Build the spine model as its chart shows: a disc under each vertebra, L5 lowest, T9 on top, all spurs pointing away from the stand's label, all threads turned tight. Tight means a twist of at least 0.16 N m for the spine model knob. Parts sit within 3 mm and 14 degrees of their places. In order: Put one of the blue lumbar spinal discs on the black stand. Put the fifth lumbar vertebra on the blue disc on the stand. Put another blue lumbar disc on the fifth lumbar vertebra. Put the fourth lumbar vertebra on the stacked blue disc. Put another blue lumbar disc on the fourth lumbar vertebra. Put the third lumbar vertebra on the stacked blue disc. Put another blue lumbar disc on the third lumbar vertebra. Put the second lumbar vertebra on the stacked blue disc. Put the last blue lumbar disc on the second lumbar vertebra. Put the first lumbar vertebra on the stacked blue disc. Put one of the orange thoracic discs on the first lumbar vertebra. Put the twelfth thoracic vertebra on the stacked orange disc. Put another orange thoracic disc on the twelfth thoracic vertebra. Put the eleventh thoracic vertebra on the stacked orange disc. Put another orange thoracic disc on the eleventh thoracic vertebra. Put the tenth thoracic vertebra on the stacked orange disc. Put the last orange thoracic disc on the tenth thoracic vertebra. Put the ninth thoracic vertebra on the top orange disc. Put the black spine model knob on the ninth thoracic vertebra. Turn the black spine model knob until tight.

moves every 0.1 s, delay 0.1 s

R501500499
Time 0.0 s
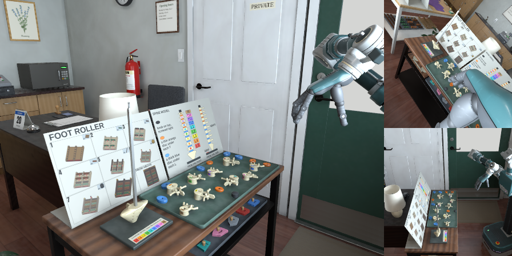C517 R582549429500600500404500528096t515488623i521606624m504606625r487607622l472604602e621504503

Rm500498500
Ri498500500m500481499r500489501l500498501
Ri496500500m500456485r500458494l502476507
Ri495500500m502444462r502436467l506446496
Rm502458456r503448447l507438468
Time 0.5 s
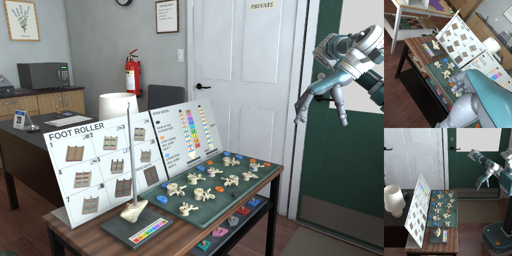C517 R582549429500600500404500528086t515488623i518605624m504574618r487579621l473590608e621504504

Ri498500500m502481468r502475456l504461454
Rl502488462
Rm500499493
Rm500500495r500501495l501501494
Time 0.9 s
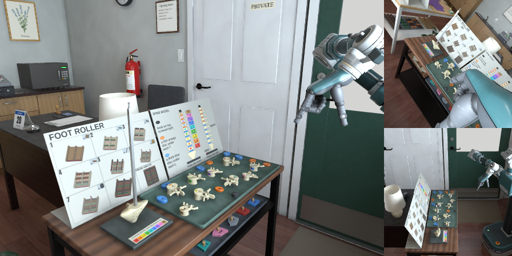C517 R582549429500600500404500528071t515488623i516605624m506543579r490539571l478539563e621504504

R501498498l500500498
R501493498e500494500
R501486498e500487501
R501480499e500481501
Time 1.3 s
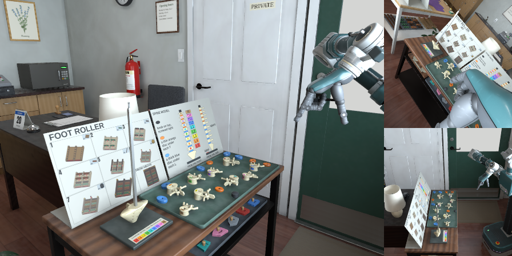C517 R582546428500600500404500528072t515488623i516605624m506544574r490540567l478539560e621501503

R501475499e501478501
R501473499e501477501
R501474498e501477500
R500477498e500479500
